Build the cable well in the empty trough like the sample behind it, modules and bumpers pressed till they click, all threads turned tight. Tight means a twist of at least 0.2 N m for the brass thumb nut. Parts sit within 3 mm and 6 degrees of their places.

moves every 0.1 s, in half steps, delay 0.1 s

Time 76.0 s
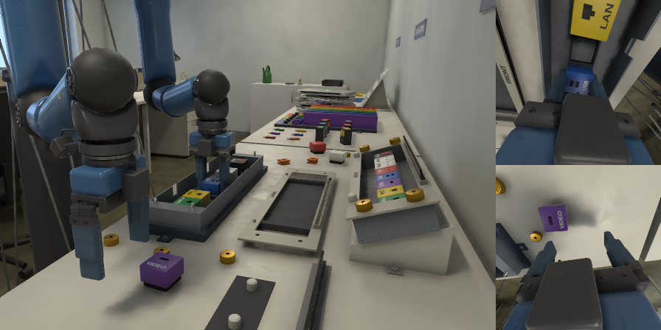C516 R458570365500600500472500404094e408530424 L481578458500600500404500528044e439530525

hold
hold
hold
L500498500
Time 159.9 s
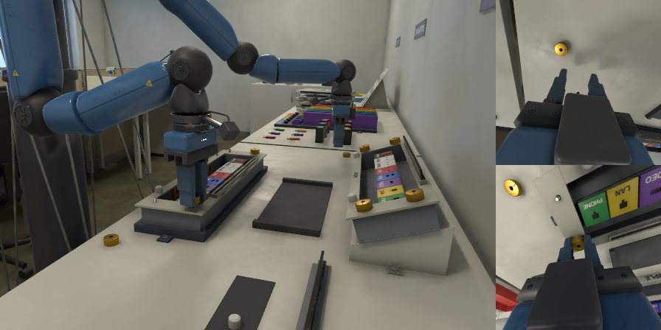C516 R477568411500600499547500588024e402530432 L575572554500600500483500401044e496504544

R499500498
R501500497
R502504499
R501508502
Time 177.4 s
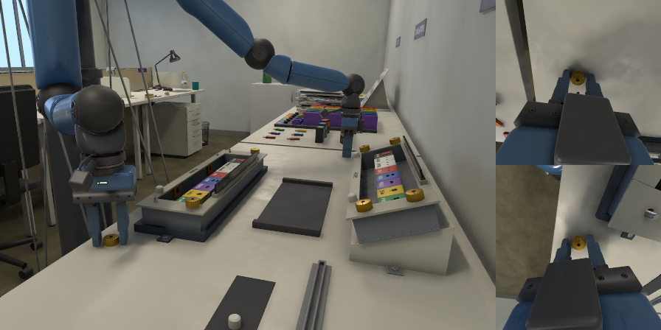C516 R442583400500600500598500518034e395530465 L585583562500600500475500403034e508500559

R500500500500500500486 L500500500500500500486
hold
hold
hold
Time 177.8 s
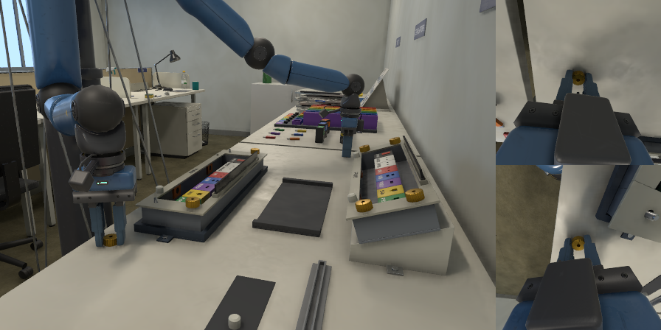C516 R442583400500600500598500518024e395530465 L585583562500600500475500403024e509500559

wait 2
R500486500500486500500 L500488500500474500500
R500472500500472500500 L500472500500448500500
R500448500500468500500 L496446498501440502500
R502430503500468500500 L488430494501440502500
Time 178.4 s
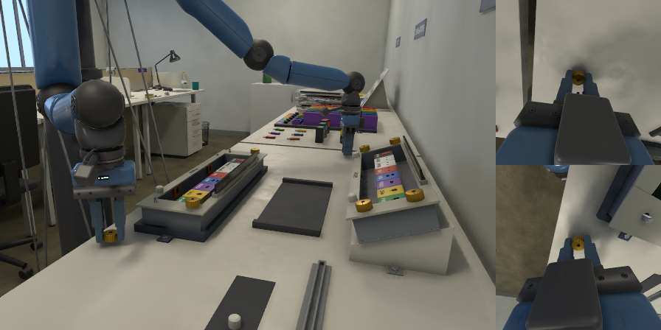C516 R442580400500600500596500528024e395530465 L585580562500600500494500400024e507502559

R522434526500470500500 L460442482500444500500
R544450550500472500500 L427466469500446500500
R553464558499472498500 L406482460500446500500
R554474560499470496500 L394488454498444501500
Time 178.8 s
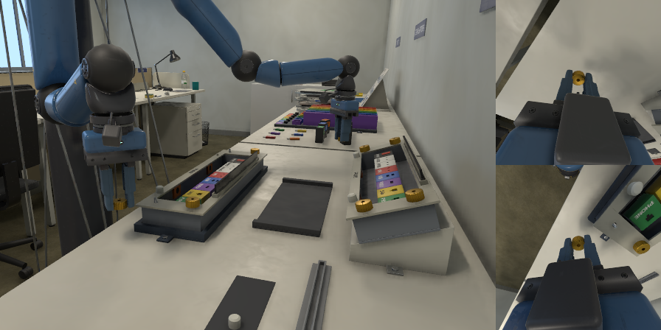C516 R447566406500600499587501550024e395530463 L577568558501600500538500407024e496512557

R544482550499472496500 L388494449500440503500
R529490533499478496500 L385494448500438503500
R516496518500488497500 L385494448500438500500
R505498506499496498500 L386494450500440500500
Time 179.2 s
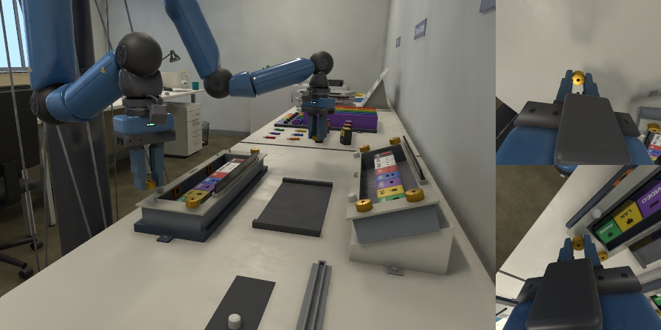C516 R456562416502600498575499567024e393530462 L553566548500600500575500434024e474524553

L386494450498440501500
R500500500 L386496450498438501500
L388496449498438501500
L388494449497440500500
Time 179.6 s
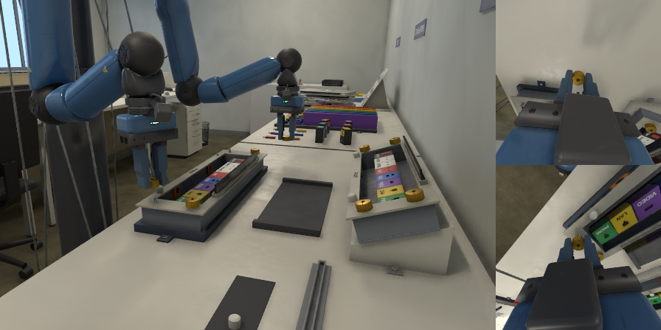C516 R457562417503600498573499568024e393530462 L531564538501600500595499469024e453530553

L388494449496440498500
L388494449497438500500
L397496454497438502500
L410496462497440502500
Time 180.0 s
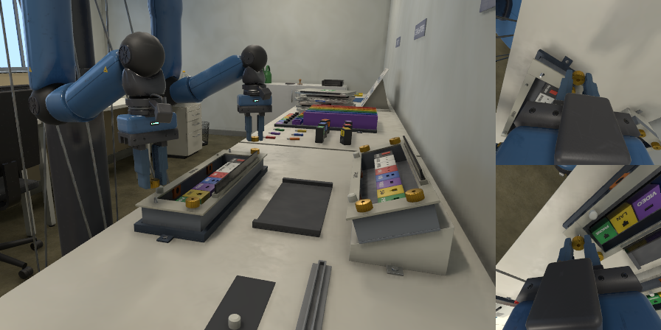C516 R457562417503600498573499568024e393530462 L503562525503600499597497522024e434530560

L434498471497448502500
L459500481498460501500
L477500489500476503500
L492500496500490503500
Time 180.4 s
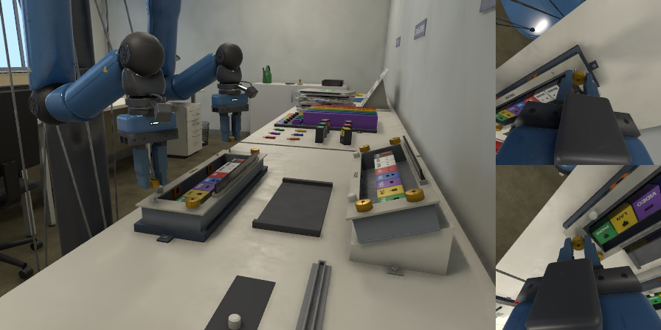C516 R457562417503600498573499568024e393530462 L488562518503600499582499558024e428529567

hold
hold
hold
R505506496502500503500 L505506496
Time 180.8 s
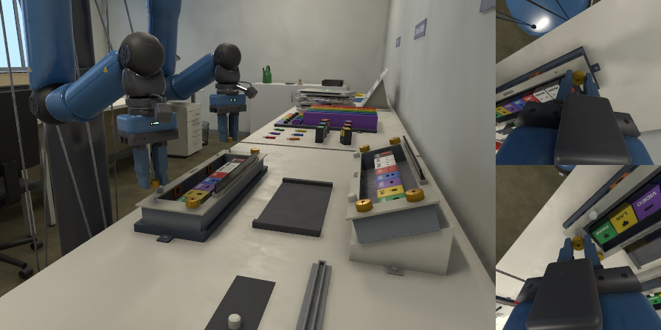C516 R457562417503600498573499568024e393530462 L487562518501600499579500562024e428529567

R508512494504500505500 L507512492501502502500
R507514492504500505500 L505514494502500503500
R502516496 L503516498
R500516500 L502514499
